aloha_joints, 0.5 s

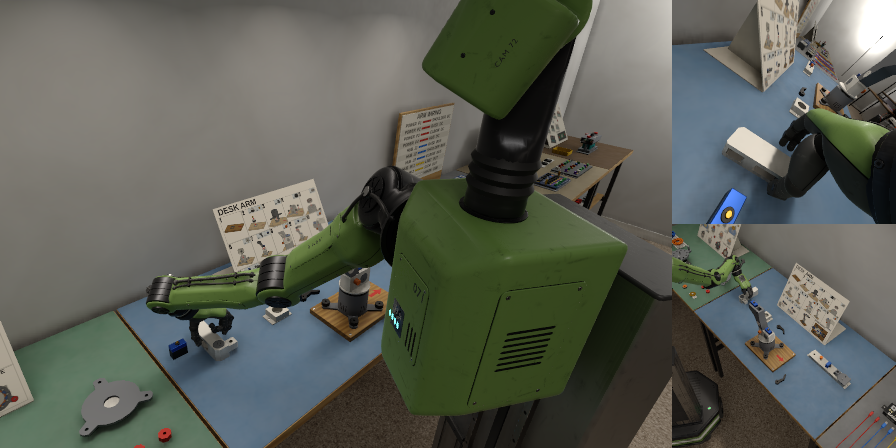R joints 26 33 45 -99 127, 382 -539 46, -1 0 -100, -86 -51 1, 55, tips 15 12 125, 24 82 126, 6 82 125, -10 40 66. Torso joints 831. Base. Camera 320 330 826, -26 -85 -46, -96 26 6
[0.456, 0.568, 0.778, -1.736, 2.215, 0.58, 0.015, 0.012, 0.125, 0.024, 0.082, 0.126, 0.006, 0.082, 0.125, -0.010, 0.040, 0.066, 0.831, 0.000, 0.000, 0.000]

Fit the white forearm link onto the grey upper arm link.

[0.470, 0.563, 0.738, -1.706, 2.222, 0.51, 0.015, 0.018, 0.125, 0.024, 0.077, 0.126, 0.006, 0.077, 0.125, -0.010, 0.040, 0.066, 0.831, 0.000, 0.000, 0.000]
